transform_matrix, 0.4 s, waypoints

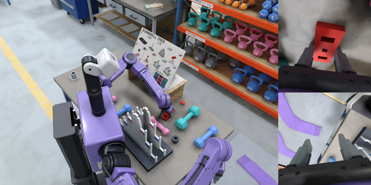R 409 -390 310, 0 0 -100, -84 54 0, 66. L 519 198 18, 31 20 -93, -54 84 0, 48. Base. Camera 37 -690 1181, 21 69 -70, 95 -30 -1
right matrix: -0.537 -0.843 0.002 0.409 -0.843 0.537 -0.003 -0.390 0.001 -0.003 -1.000 0.310; gripper: 0.066
left matrix: -0.779 -0.543 0.315 0.519 -0.504 0.840 0.200 0.198 -0.373 -0.003 -0.928 0.018; gripper: 0.048
base: 0.000 0.000 0.000

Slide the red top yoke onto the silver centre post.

left matrix: -0.781 -0.539 0.315 0.513 -0.501 0.842 0.198 0.186 -0.372 -0.003 -0.928 0.066; gripper: 0.032
